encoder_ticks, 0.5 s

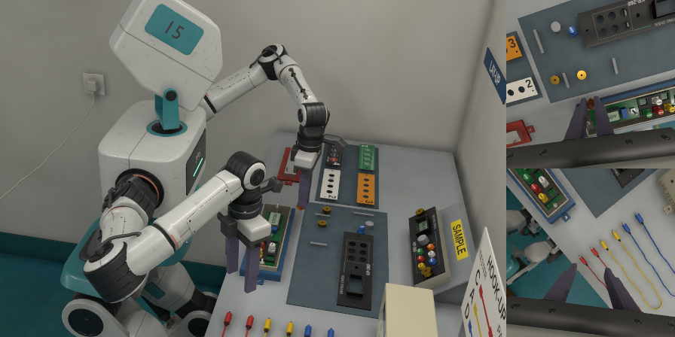R joints 132 73 -100 121 -63 109 9, 321 -324 138, 0 0 -100, 68 -74 0, 60. L joints 124 25 -110 100 120 -82 58, 424 89 83, 0 1 -100, -16 -99 -1, 15. Torso joints 195. Base. Camera 461 -1283 955, -11 86 -50, 99 16 5
3552,2881,914,3426,1331,3293,2152,60,3464,2331,798,3182,3413,1111,2709,15,195,0,0,2048

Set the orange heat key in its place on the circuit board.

3553,2881,914,3426,1331,3293,2152,60,3531,2137,775,3155,3523,1211,3306,12,195,0,0,2048
